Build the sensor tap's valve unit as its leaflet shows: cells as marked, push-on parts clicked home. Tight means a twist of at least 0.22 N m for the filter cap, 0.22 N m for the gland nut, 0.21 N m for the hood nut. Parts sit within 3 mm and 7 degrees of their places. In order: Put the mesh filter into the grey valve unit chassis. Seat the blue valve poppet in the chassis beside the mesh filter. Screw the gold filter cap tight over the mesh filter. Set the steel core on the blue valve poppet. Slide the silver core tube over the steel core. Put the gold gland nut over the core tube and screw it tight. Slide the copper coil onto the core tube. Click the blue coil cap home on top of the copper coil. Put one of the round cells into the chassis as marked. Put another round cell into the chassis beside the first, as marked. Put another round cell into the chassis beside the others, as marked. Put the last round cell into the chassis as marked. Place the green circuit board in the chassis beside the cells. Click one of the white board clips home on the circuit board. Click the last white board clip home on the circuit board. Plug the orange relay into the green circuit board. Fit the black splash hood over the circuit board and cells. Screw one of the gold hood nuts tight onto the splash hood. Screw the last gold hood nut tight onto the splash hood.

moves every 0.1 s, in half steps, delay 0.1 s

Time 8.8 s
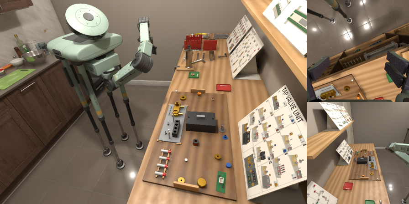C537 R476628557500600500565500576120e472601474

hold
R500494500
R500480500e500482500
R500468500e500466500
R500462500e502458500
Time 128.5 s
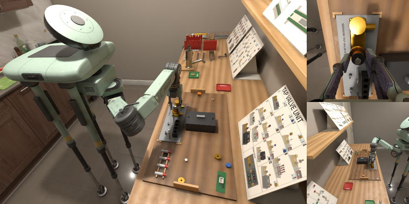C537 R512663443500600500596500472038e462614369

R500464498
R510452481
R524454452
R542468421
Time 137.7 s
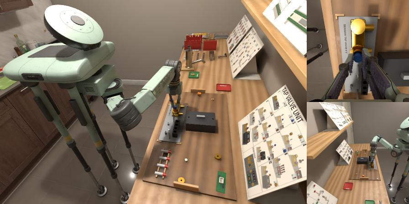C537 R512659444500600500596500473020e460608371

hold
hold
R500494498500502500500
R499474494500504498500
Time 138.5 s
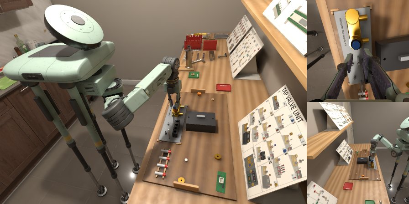C537 R509652431505600497587494451021e446605367

R462494363489574488500
R461494361488576490500
R461498361486576491500
R461504361484576493500e418516499
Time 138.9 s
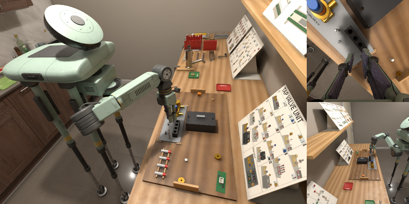C537 R501651402509599486548483414021e419604365

R459512359483576496500e436522500
R460526363481574498500e448508505
R461540369482572500500
R467562388484562501500
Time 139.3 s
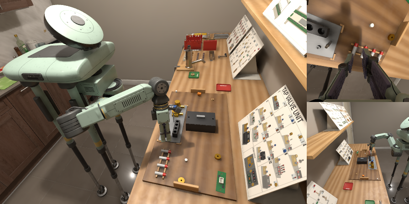C537 R492656374499596472497472404021e407607366

R477576415488546501500
R486570446490528502500
R492548473494514501500
R498524492
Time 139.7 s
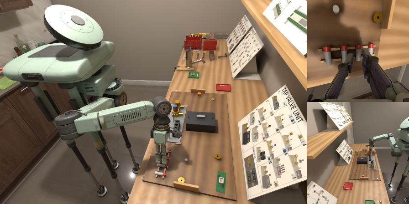C537 R489669361490594468474466409021e405610365

hold
hold
hold
R500502500
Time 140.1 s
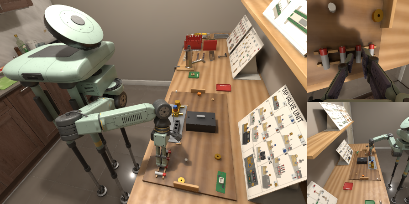C537 R489670361491594467474466410021e406610365

R500506498
R499508496
R499510496
R499510496
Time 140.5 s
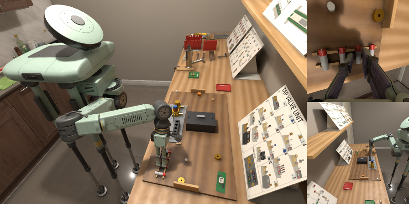C537 R488672360491594467474466410021e405611365

R499510496
R501508496
R499508496
R500510498
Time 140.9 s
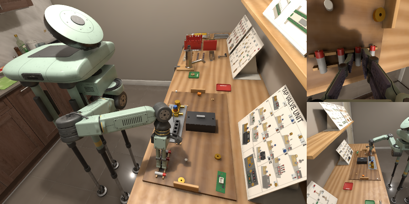C537 R488674359491594467474466410021e405612364

R500510498
R500508498
R500504498
R500500500
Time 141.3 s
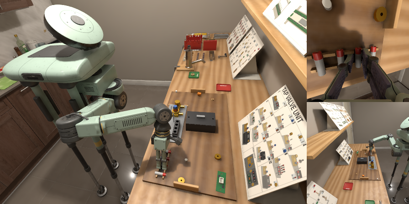C537 R488675359491594467474466410021e405612364

hold
hold
hold
hold
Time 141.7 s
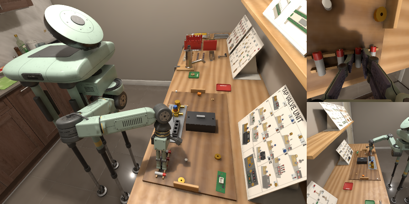C537 R488675359491594467474466410021e405612364

hold
R500500500500500500487
hold
hold
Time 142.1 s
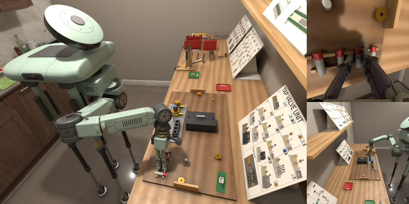C537 R488675359491594467474466410018e405612364

hold
hold
hold
hold
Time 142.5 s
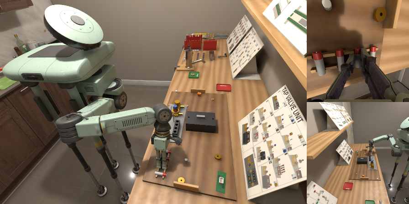C537 R488675359491594467474466410013e405612364

hold
R500490500500500500504
R500468502500498500500
R505450511501480494500
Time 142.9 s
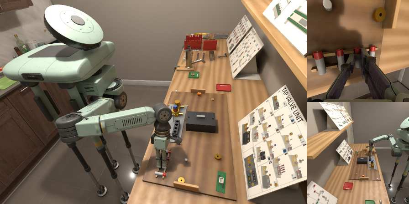C537 R488672359491594467475466410013e405611365

R513446532500444484500
R517454551503412475500
R522462565508392470500
R524466571514384468500
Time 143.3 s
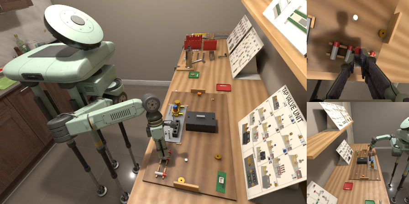C537 R492662369523594473522468408013e390619367

R524466571520382471500e462634494
R524464573525380474500
R523466575530382479500
R521466575534384486500
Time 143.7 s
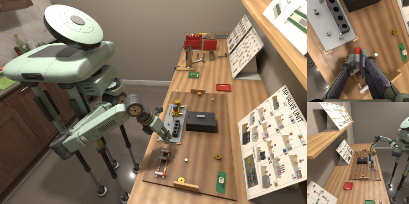C537 R496654384545587520581470449013e389643365

R519466578538384494500
R519466588545392500500
R523466606555408510500
R526468617563440517500
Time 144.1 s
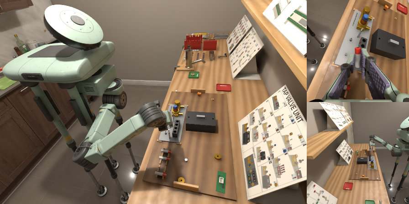C537 R500647403511571570596475510013e417652358

R528480617564494523500e553560507
R528488611566536522500e475586518
R526494599563562517500
R526498591562572511500
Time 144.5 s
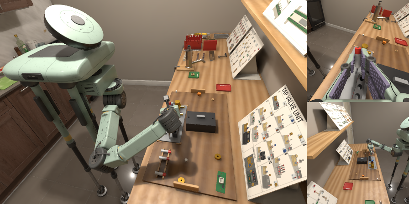C537 R506644425516535592598487488013e418667361

R526498582560574503500
R521504567551564497500
R514520544534544495500e426574565
R508536525518524496500
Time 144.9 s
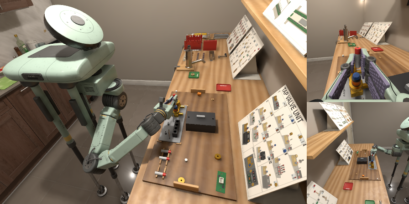C537 R510645440555503583584499445013e399688375

R503544512508510498500
R501536504
R500518500
hold
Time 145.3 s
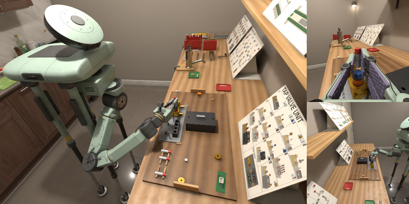C537 R511652441559500581581500441013e395694380

hold
hold
R500506500
R500512500
